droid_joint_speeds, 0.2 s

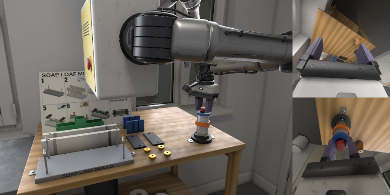R joints 86 19 -102 122 -100 80 -97, 357 -11 139, 0 0 -100, -34 94 0, 34. L joints 132 -17 146 99 46 53 -24, 533 320 277, 0 0 -100, 36 -93 0, 94. Torso joints 505. Base. Camera -162 -673 387, 36 90 -24, 93 -37 0

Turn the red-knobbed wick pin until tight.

[-0.01, -0.01, 0.01, -0.01, 0.00, 0.01, 0.08, 0.83, 0.00, 0.00, 0.00, 0.00, 0.00, 0.00, 0.00, 0.00, 0.000, 0.000, 0.000, 0.00]
